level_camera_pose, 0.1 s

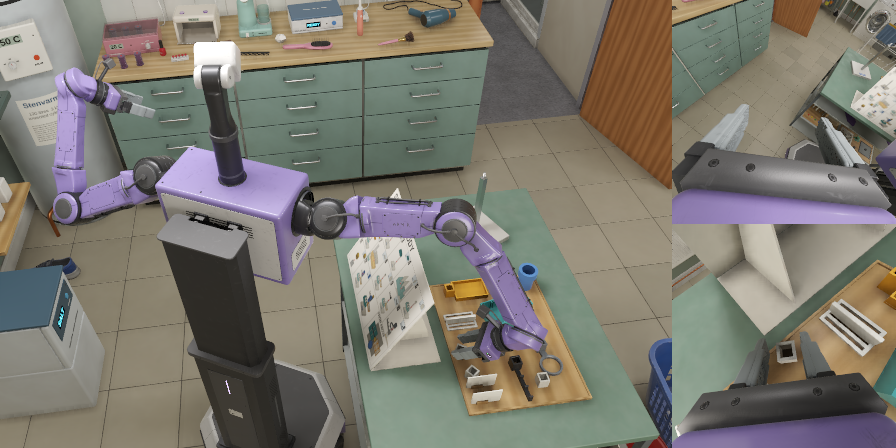R 293 1372 908, -65 70 30, 42 0 91, 44. L -601 1000 1517, 69 62 39, 56 -10 -82, 94. Base. Camera 1419, -2 70 71, 100 3 0
R573843477435570530542500591044 L350750629569562539556490418094 B500500500

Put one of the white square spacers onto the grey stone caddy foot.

R574848477436571530543500590044
